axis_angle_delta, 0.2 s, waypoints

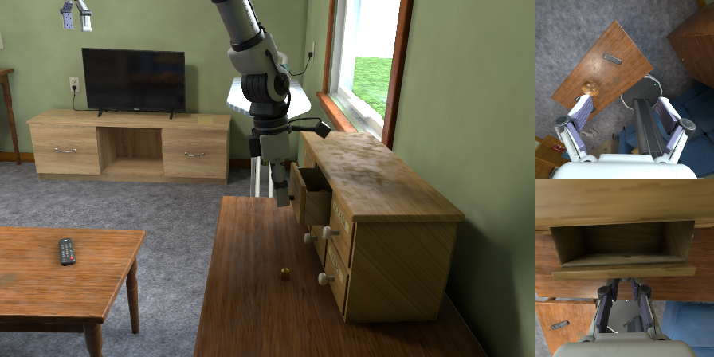R 583 -521 128, 14 -12 -98, -66 -75 0, 20. L 564 247 386, 0 0 -100, 0 -100 0, 96. Camera -24 -1044 467, 69 63 -36, 69 -72 4

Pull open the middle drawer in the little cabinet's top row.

right position: -3.2 2.8 0.1; rotation: 0.30 0.72 0.62 0.9; gripper: 1.1
left position: 0.0 0.0 0.0; rotation: -0.46 -0.89 0.02 0.1
